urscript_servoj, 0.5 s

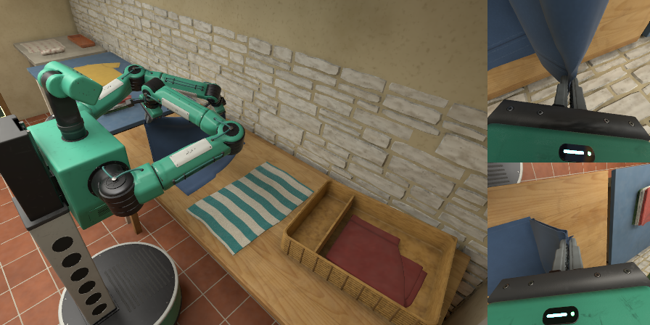R joints 99 11 -73 115 -83 74 -73, 381 146 252, 0 50 -87, -1 87 50, 4. L joints 104 17 -109 71 70 -79 37, 804 146 142, 50 33 -80, 21 85 48, 5. Torso joints 517. Base. Camera -120 -947 915, 57 55 -62, 72 -70 4
servoj([1.7274, 0.1944, -1.2704, 2.0014, -1.4429, 1.2995, -1.2808]) # right
rq_move(246) # right
servoj([1.8163, 0.2904, -1.9014, 1.2368, 1.2262, -1.3843, 0.6477]) # left
rq_move(243) # left
set_torso([0.517])
set_base([0.000, 0.000, 0.0000])

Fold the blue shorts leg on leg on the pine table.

servoj([1.7548, 0.1484, -1.2636, 1.9470, -1.4180, 1.3243, -1.2833]) # right
rq_move(255) # right
servoj([1.8290, 0.3283, -1.8917, 1.2589, 1.2355, -1.3743, 0.6393]) # left
rq_move(255) # left
